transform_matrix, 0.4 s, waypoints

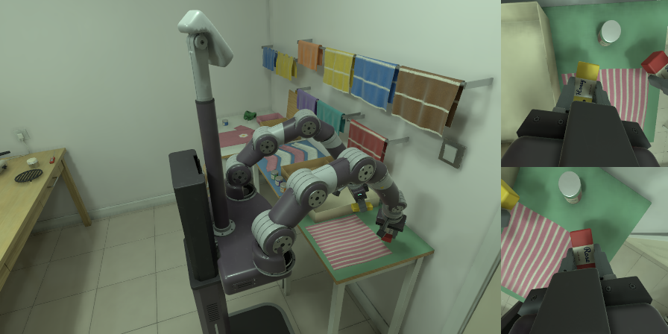R 580 -97 83, 27 23 -94, 65 -76 0, 35. L 571 68 98, 33 -9 -94, -26 -97 0, 35. Base. Camera -153 -785 927, 23 83 -50, 95 -29 -6
right matrix: 0.707 0.654 0.268 0.580 0.613 -0.756 0.228 -0.097 0.352 0.003 -0.936 0.083; gripper: 0.035
left matrix: 0.907 -0.260 0.331 0.571 -0.243 -0.966 -0.091 0.068 0.343 0.002 -0.939 0.098; gripper: 0.035
base: 0.000 0.000 0.000

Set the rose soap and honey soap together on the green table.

right matrix: 0.483 0.857 0.181 0.510 0.804 -0.516 0.297 -0.094 0.348 0.002 -0.938 0.085; gripper: 0.030
left matrix: 0.688 -0.682 0.248 0.513 -0.640 -0.732 -0.235 0.078 0.342 0.003 -0.940 0.104; gripper: 0.031
